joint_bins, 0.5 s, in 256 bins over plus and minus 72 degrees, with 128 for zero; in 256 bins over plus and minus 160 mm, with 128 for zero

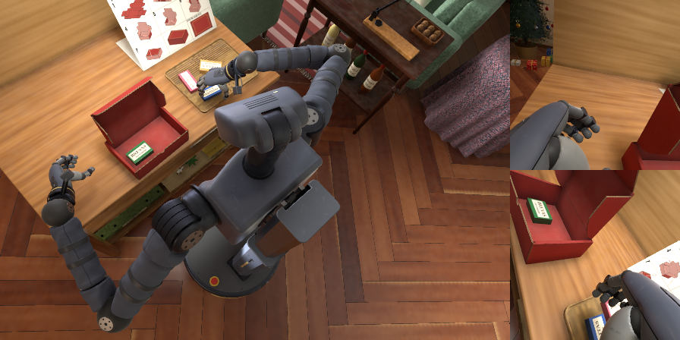R joints 80 71 -89 128 70 -50 20, 443 -199 898, 0 0 -100, 74 67 -1, 72, tips 15 3 124, 21 90 126, 4 90 125, -12 91 121, -27 90 109. L joints -17 50 24 124 71 -56 48, 464 322 930, 24 -70 -67, -94 -33 0, 50, tips 15 -15 124, 21 -80 126, 4 -79 125, -12 -80 122, -28 -81 109. Torso joints 645. Base. Camera -91 286 1917, 18 -36 -91, -66 -73 16

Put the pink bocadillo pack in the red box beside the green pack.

130 98 133 63 194 111 19 192 128 128 128 128 128 128 128 128 128 128 128 128 128 128 128 128 128 128 128 128 128 128 132 128 128 128 128 128 128 128 128 128 128 128 128 128 128 128 127 128 128 128
